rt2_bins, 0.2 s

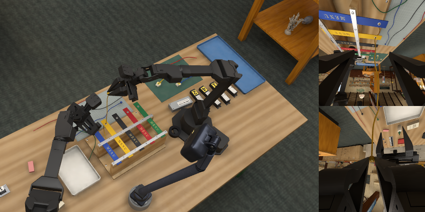R 324 -129 1146, 51 65 -56, -83 55 -12, 11. L 319 -39 1035, -6 -62 -78, 99 -11 1, 66. Camera -257 546 2343, 27 -52 -81, -76 -63 15

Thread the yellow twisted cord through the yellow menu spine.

0 128 128 128 128 128 128 221 128 128 128 128 128 128 0
